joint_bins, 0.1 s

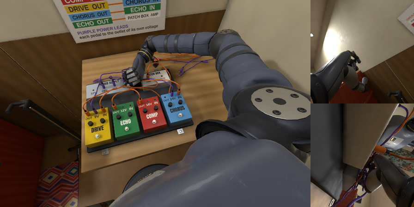R joints 70 48 -91 70 -21 85 -4, 512 -158 68, 25 90 -35, -96 29 5, 0, tips 16 38 106, 18 57 109, 7 45 63, -10 43 56, -22 42 51. L joints -1 65 -13 139 153 49 -98, 519 286 228, 87 0 -50, -50 0 -87, 33, tips 15 -13 110, 15 -80 110, 7 -43 74, -10 -40 66, -21 -39 60. Torso joints 655. Base. Head -36 58. Camera 104 -39 531, 43 -31 -85, -59 -81 0

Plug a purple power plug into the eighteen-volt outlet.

128 127 128 128 128 127 128 0 128 128 128 128 128 128 128 128 128 128 128 128 128 128 128 128 128 128 128 128 128 128 90 128 128 128 128 128 128 128 128 128 128 128 128 128 128 128 128 128 128 128 128 128
